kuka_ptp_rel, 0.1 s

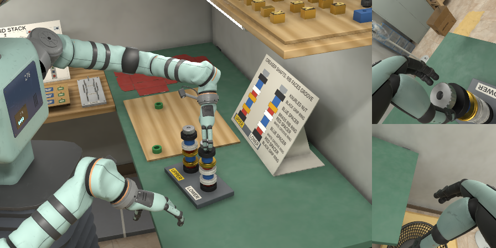R joints 21 52 -15 124 75 -90 78, 440 -221 1057, 0 35 -94, 100 0 0, 81, tips 13 -10 103, 18 89 104, 3 90 105. L joints 49 50 -43 78 120 -81 -32, 513 209 993, -1 0 -100, -18 98 0, 52, tips 13 -7 104, 20 -71 105, 6 -72 105. Torso joints 362. Base. Camera 643 -1045 1765, -13 86 -49, 99 12 -6

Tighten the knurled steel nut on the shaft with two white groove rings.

L: PTP_REL {A1 -0.99, A2 1.36, A3 -0.46, A4 3.25, A5 -4.69, A6 4.48, A7 6.40}
L: GRIP(51.7)
